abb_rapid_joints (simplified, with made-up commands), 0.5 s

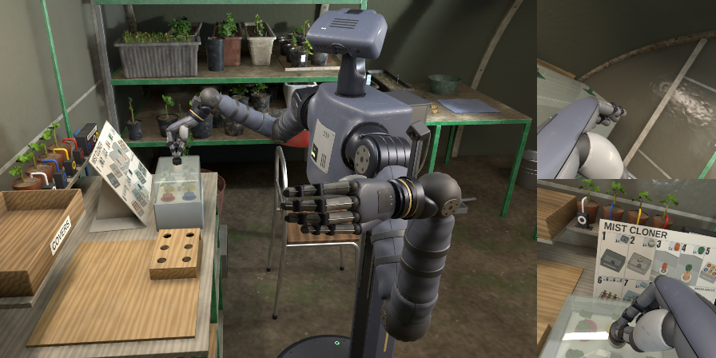R joints -5 56 27 117 62 -78 41, 476 -428 243, 17 39 -91, 92 -40 0, 0, tips 15 40 125, 17 52 126, 7 43 74, -10 40 66, -21 39 60. L joints 9 39 72 132 73 -79 61, 360 487 529, 86 -49 -13, -50 -79 -36, 96, tips 15 12 123, 21 -106 124, 4 -106 125, -13 -107 122, -28 -104 102. Torso joints 760. Base. Camera 564 1028 828, -25 -87 -43, -96 27 0
T_ROB_R: MoveAbsJ [-4.7,55.5,26.8,116.7,61.8,-77.7,41.1], v10, fine, tool0;
T_ROB_R: g_MoveTo 0.0;
T_ROB_R: Set_thumb [14.9,39.5,125.1];
T_ROB_R: Set_index [16.8,51.9,125.6];
T_ROB_R: Set_middle [6.5,43.2,73.7];
T_ROB_R: Set_ring [-9.7,40.3,66.2];
T_ROB_R: Set_little [-21.0,38.8,59.6];
T_ROB_L: MoveAbsJ [8.8,39.1,72.4,132.3,72.8,-78.9,61.3], v10, fine, tool0;
T_ROB_L: g_MoveTo 96.0;
T_ROB_L: Set_thumb [15.0,12.0,123.1];
T_ROB_L: Set_index [21.1,-105.6,124.2];
T_ROB_L: Set_middle [4.0,-106.2,125.3];
T_ROB_L: Set_ring [-12.6,-106.9,121.5];
T_ROB_L: Set_little [-28.1,-104.4,102.2];
Set_torso [760.3];
Set_base [0.0,0.0,0.0];

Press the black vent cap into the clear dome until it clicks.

T_ROB_R: MoveAbsJ [-6.2,54.0,26.5,116.2,60.6,-76.1,39.8], v30, fine, tool0;
T_ROB_R: Set_thumb [16.0,44.2,123.0];
T_ROB_R: Set_index [17.8,45.7,123.5];
T_ROB_R: Set_middle [6.6,43.2,68.9];
T_ROB_R: Set_ring [-9.7,41.3,61.5];
T_ROB_R: Set_little [-21.3,40.1,55.3];
T_ROB_L: MoveAbsJ [8.8,39.1,72.1,132.4,72.5,-78.8,61.5], v10, fine, tool0;
Set_base [0.0,-0.1,0.0];
